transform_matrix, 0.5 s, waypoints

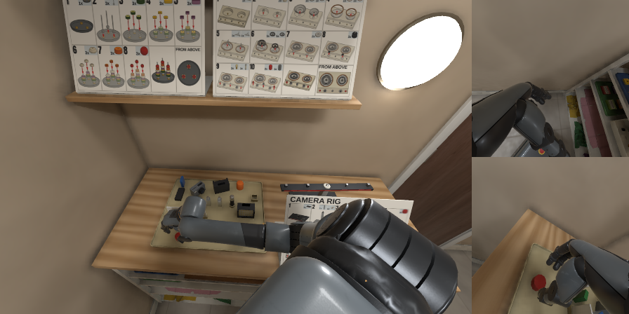R 530 -85 942, 0 1 -100, 85 53 0, 48, tips 17 15 124, 26 79 125, 6 79 124, -13 40 67. L 245 303 725, 26 -76 -60, -49 -64 59, 96, tips 17 13 122, 29 -106 123, 6 -107 125, -18 -107 121. Base. Head -40 42. Camera 114 -54 1655, 57 -48 -67, -64 -77 0
right matrix: -0.527 0.850 0.000 0.530 0.850 0.527 0.006 -0.085 0.005 0.003 -1.000 0.942; gripper: 0.048; thumb: 0.017 0.015 0.124; index: 0.026 0.079 0.125; middle: 0.006 0.079 0.124; ring: -0.013 0.040 0.067
left matrix: 0.830 -0.494 0.260 0.245 -0.142 -0.637 -0.758 0.303 0.540 0.592 -0.598 0.725; gripper: 0.096; thumb: 0.017 0.013 0.122; index: 0.029 -0.106 0.123; middle: 0.006 -0.107 0.125; ring: -0.018 -0.107 0.121
base: 0.000 0.000 0.000
head: -0.697 0.732

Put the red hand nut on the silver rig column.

right matrix: -0.534 0.846 0.000 0.529 0.846 0.534 0.007 -0.084 0.006 0.004 -1.000 0.903; thumb: 0.017 0.014 0.124; index: 0.027 0.079 0.125; middle: 0.006 0.079 0.125
left matrix: 0.829 -0.494 0.260 0.245 -0.142 -0.637 -0.758 0.303 0.540 0.592 -0.598 0.725
